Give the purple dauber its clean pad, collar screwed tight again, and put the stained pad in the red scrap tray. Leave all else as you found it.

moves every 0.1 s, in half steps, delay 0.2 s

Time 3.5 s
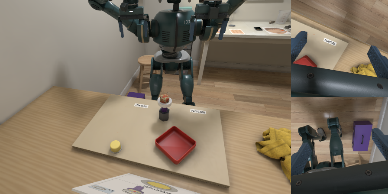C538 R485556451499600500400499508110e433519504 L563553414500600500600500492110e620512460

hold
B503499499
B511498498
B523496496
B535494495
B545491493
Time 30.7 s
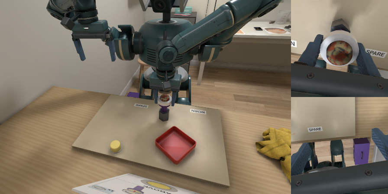C538 R455556383499600500401499517110e408519440 L515601369500600500402500521058e583514378

L498498500500398500500
L498494500500422500500
L500490500500450500500
L500482500500464500500
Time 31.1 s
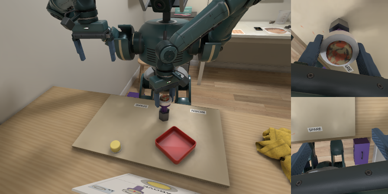C538 R454556383499600500401499517110e408519440 L515601369500600500414500449058e578508384

L500474500500472500500
L500462500500484500500
L502454500500494500500
L500468500
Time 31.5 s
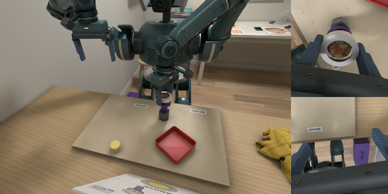C538 R454556383499600500401499517110e408519440 L515597369500600500429500429058e577504388

L500488500
hold
hold
R528516495500500500460 L524480496e534502497
R557536488500500498460 L549462491e568504497
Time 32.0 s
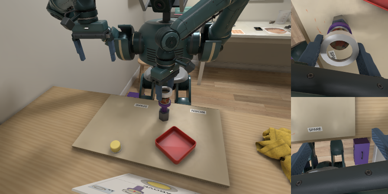C538 R454556383499600500401499517110e408519440 L515591369500600500430500428058e579502390

R579548482500500500460 L575468487e592516493
R583552482500500500461 L589484483e603530490
R586556479 L597494482e606536494
R588556479 L597498482e600542498
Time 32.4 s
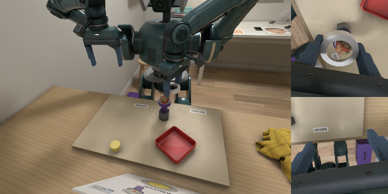C538 R464563381499600500401500517090e412516434 L524586367499600500430500428058e591504390

R589556481 L597500482e599548502
R589554481 L597500482e597560506
R588552479500500498500 L595500483e590560513
R588552479 L597500482e586564520
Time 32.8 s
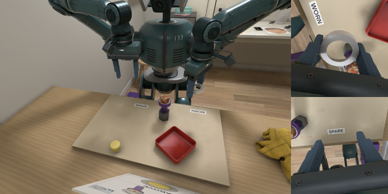C538 R483575377499600500401499517060e423512421 L545585363499600500430500428058e614513389

R592544479 L595498481e577558527
R594536479 L591500483e563552530
R582524480 L573500487e549546525
R565516484 L553500491e534542515
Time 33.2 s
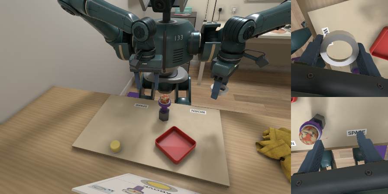C538 R502585372499600500401499517060e439511408 L565585359499600500430499428058e633526393

R535506492 L526500495
L508500497
R500500500
hold
